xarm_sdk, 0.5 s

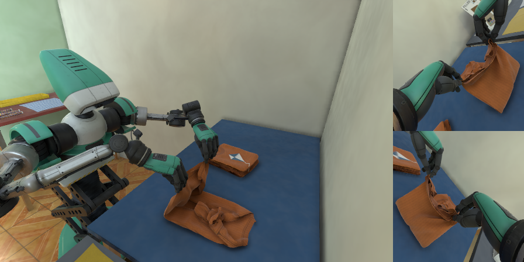R 652 -64 168, 24 15 -96, 82 50 28, 0, tips 16 41 125, 22 57 125, 4 53 126, -12 48 121, -27 50 110. L 657 116 168, 23 -14 -96, -80 53 -27, 0, tips 15 -55 122, 20 -63 126, 5 -38 120, -12 -47 121, -28 -50 109. Base. Camera 957 -482 585, -45 79 -41, 87 50 1
right.set_servo_cartesian([652.4, -63.7, 168.4, 163.7, -0.4, 121.4])
right.set_gripper_position(0)
right.move_thumb(16.5, 41.4, 124.8)
right.move_index(22.2, 56.5, 125.5)
right.move_middle(4.4, 53.4, 125.9)
right.move_ring(-12.5, 47.8, 121.1)
right.move_little(-27.3, 50.2, 109.6)
left.set_servo_cartesian([657.1, 116.3, 167.5, -164.3, 0.4, -123.6])
left.set_gripper_position(0)
left.move_thumb(15.3, -55.2, 121.7)
left.move_index(20.4, -62.6, 126.1)
left.move_middle(5.0, -38.1, 119.8)
left.move_ring(-12.3, -47.2, 121.3)
left.move_little(-28.1, -50.0, 109.4)
base.move(0.0, 0.0, 0.0)

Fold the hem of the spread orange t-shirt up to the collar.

right.set_servo_cartesian([739.3, -63.6, 150.5, 159.0, -0.2, 117.6])
right.move_thumb(22.5, 87.6, 94.4)
right.move_index(19.3, 31.6, 112.8)
right.move_middle(4.9, 38.9, 118.0)
right.move_ring(-12.5, 48.3, 121.6)
right.move_little(-27.3, 49.9, 109.6)
left.set_servo_cartesian([744.3, 117.0, 149.2, -159.3, 0.7, -120.3])
left.move_thumb(21.9, -91.2, 96.3)
left.move_index(19.6, -33.7, 113.1)
left.move_middle(5.7, -36.0, 117.8)
left.move_ring(-12.3, -47.6, 121.3)
base.move(0.1, 0.0, 0.0)
